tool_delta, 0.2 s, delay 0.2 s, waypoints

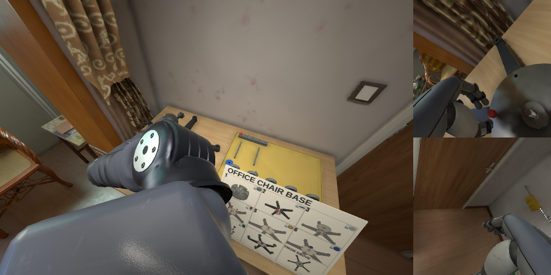R 490 239 -245, 0 100 0, 95 0 32, 96, tips 15 -12 123, 21 106 124, 4 106 125, -13 107 122, -28 104 102. L -259 653 553, -8 99 -12, 85 1 -53, 24, tips 15 -27 124, 23 -66 126, 6 -67 125, -10 -41 63, -21 -39 58. Base. Head 72 48. Camera 737, 0 74 67, 100 0 0

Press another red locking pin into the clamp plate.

R500500500 L500500500500500500491t500496500i500506500m500505500r500500502l500500501 B500500500
